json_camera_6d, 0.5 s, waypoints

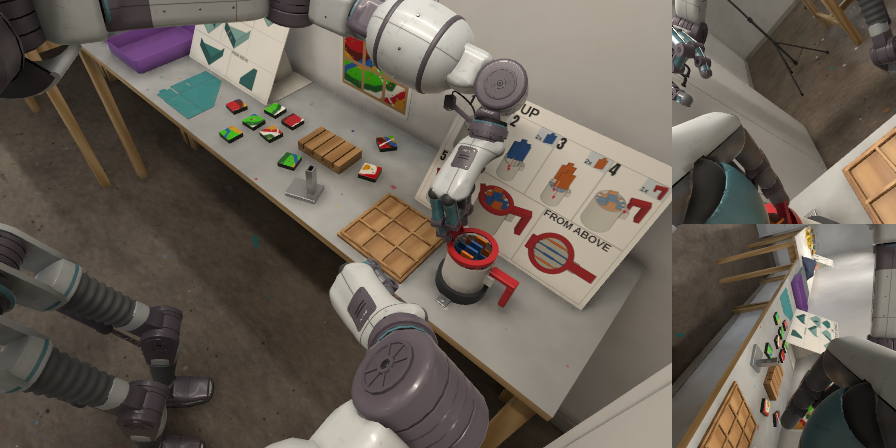R 79 99 586, 47 5 88, -69 -60 41, 25, tips 21 26 153, 22 90 155, 9 55 93. L 222 4 795, 19 77 62, 68 -56 49, 17, tips 21 -32 153, 23 -83 155, 9 -56 79. Base. Camera 746, 0 -65 -76
{"right": {"position": [0.079, 0.099, 0.586], "rotation": [-0.547, 0.800, 0.246, -0.690, -0.598, 0.407], "gripper": 0.025, "thumb": [0.021, 0.026, 0.153], "index": [0.022, 0.090, 0.155], "middle": [0.009, 0.055, 0.093]}, "left": {"position": [0.222, 0.004, 0.795], "rotation": [-0.714, -0.325, 0.620, 0.675, -0.555, 0.486], "gripper": 0.017, "thumb": [0.021, -0.032, 0.153], "index": [0.023, -0.083, 0.155], "middle": [0.009, -0.056, 0.079]}, "base": [0.000, 0.000, 0.000]}

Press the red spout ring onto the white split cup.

{"right": {"position": [0.079, 0.100, 0.586], "rotation": [-0.548, 0.799, 0.246, -0.690, -0.598, 0.407], "gripper": 0.025, "thumb": [0.022, 0.027, 0.153], "index": [0.022, 0.090, 0.155], "middle": [0.009, 0.055, 0.093]}, "left": {"position": [0.227, 0.013, 0.796], "rotation": [-0.722, -0.361, 0.591, 0.676, -0.551, 0.489], "gripper": 0.002, "thumb": [0.022, -0.046, 0.150], "index": [0.025, -0.069, 0.152], "middle": [0.009, -0.056, 0.078]}, "base": [0.000, 0.000, 0.000]}
